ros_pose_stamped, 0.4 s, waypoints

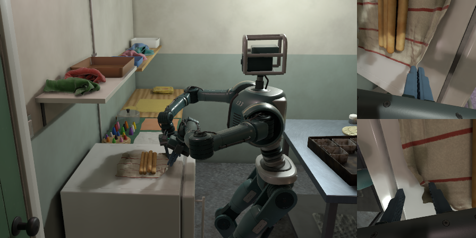R 426 -76 21, -20 -2 -98, 98 8 -20, 46. L 430 118 69, 44 -1 -90, -90 2 -44, 2. Base. Camera 320 1575 773, 5 -95 -32, -100 -5 0
right_pose: {position: {x: 0.4262, y: -0.0756, z: 0.0212}, orientation: {x: -0.673, y: -0.732, z: 0.075, w: 0.067}}
right_gripper: {position: 0.0463}
left_pose: {position: {x: 0.4303, y: 0.1183, z: 0.0691}, orientation: {x: -0.683, y: 0.695, z: -0.160, w: 0.157}}
left_gripper: {position: 0.0017}
base: {forward: 0.0000, left: 0.0000, turn_left: 0.000}

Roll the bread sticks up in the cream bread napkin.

right_pose: {position: {x: 0.4221, y: -0.0764, z: 0.0211}, orientation: {x: -0.673, y: -0.732, z: 0.076, w: 0.068}}
left_pose: {position: {x: 0.4300, y: 0.1182, z: 0.0689}, orientation: {x: -0.683, y: 0.695, z: -0.159, w: 0.157}}
left_gripper: {position: 0.0014}
